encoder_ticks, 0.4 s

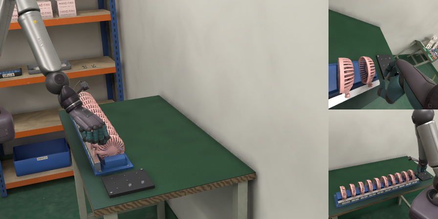R joints -2 33 -46 134 -27 -12 62, 333 -262 873, 0 3 -100, 42 -91 -3, 6, tips 17 32 107, 18 63 108, 7 43 74, -9 40 66, -21 39 60. Torso joints 677. Base. Camera -249 -1376 1408, 58 74 -32, 77 -63 -5
2025,2429,1528,3574,1739,1917,2751,6,17,32,107,18,63,108,7,43,74,-9,40,66,-21,39,60,677,0,0,2048

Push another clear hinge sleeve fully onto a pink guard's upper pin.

2370,2507,1685,3406,1579,1883,2748,6,17,32,107,18,62,108,7,43,75,-9,40,66,-21,39,60,676,0,0,2048
